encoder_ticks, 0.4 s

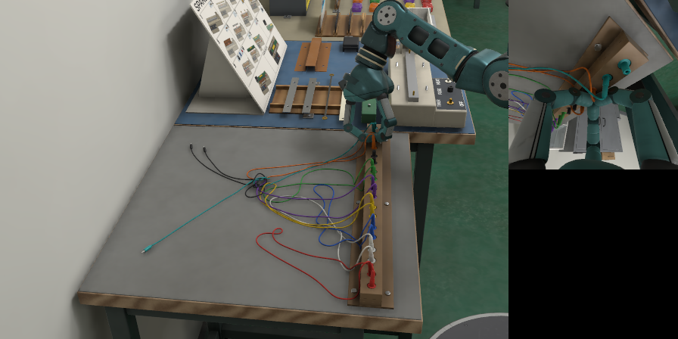R joints 38 9 99 33 -96 152, 369 -125 33, -23 34 -91, -97 -12 20, 1, tips 0 -9 135, 9 5 135, -7 4 136. Torso joints 709. Base. Camera 412 978 677, 16 -83 -54, -99 -16 -6
2477,2150,3169,2423,953,3776,1,0,-9,135,9,5,135,-7,4,136,709,0,0,2048

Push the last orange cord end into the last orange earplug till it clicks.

2481,2164,3136,2422,962,3765,0,0,-3,132,1,0,132,-1,0,131,708,0,0,2048
